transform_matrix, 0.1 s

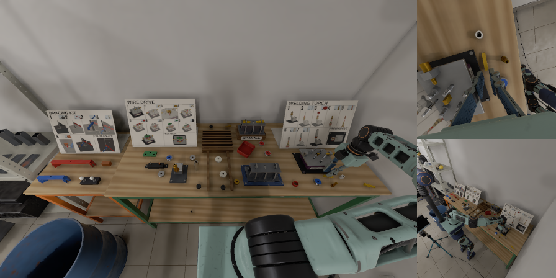R 389 -502 56, 0 0 -100, -100 0 0, 16. Base. Camera -1 136 731, 68 1 -74, 1 -100 0
matrix: -0.002 -1.000 0.003 0.389 -1.000 0.002 -0.004 -0.502 0.004 -0.003 -1.000 0.056; gripper: 0.016
base: 0.000 0.000 0.000

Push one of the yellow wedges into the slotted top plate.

matrix: -0.003 -1.000 0.004 0.389 -1.000 0.003 -0.004 -0.502 0.004 -0.004 -1.000 0.053
